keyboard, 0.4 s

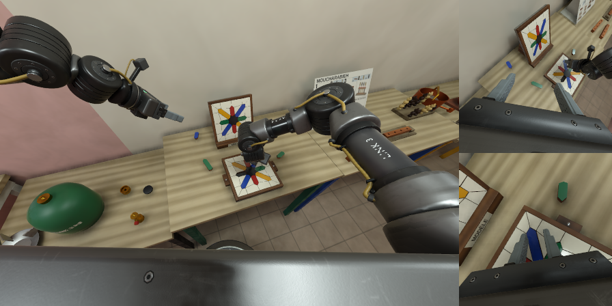R 149 626 440, 29 83 48, 86 0 -51, 32. L -194 331 415, 44 77 47, 73 -1 -69, 80. Base. Head 1 53. Camera 1486, 0 80 60, 100 0 0

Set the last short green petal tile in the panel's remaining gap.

R> d75 r2 w27 k9 e8 j7 z9
